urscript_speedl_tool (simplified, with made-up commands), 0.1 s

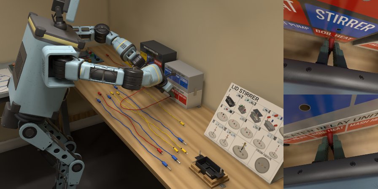R 186 918 1743, 50 80 32, 51 4 -86, 13. L 84 917 1907, 50 82 29, 52 -2 -85, 12. Base. Camera 970, 0 47 88, 100 0 0

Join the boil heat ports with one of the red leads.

right: speedl(in_tool([0.000, 0.000, 0.000, 0.00, 0.00, 0.00]), a=5)
right: rq_move(254)
left: speedl(in_tool([0.000, 0.000, 0.000, 0.00, 0.00, 0.00]), a=5)
left: rq_move(254)
set_base([0.000, 0.000, 0.00])
